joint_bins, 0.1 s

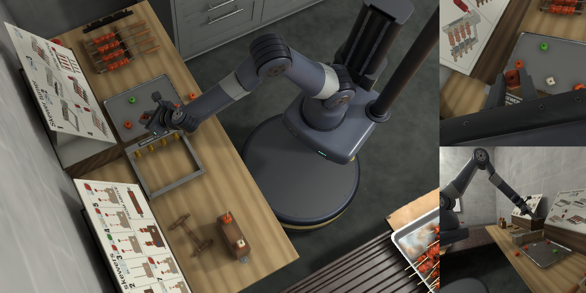R joints 35 47 83 107 -33 102, 486 -444 180, 14 -73 -67, -98 -19 0, 24. Torso joints 525. Base. Camera 904 178 1621, -31 -23 -92, -62 78 2

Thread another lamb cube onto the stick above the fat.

122 119 139 125 132 128 40 128 128 128 128
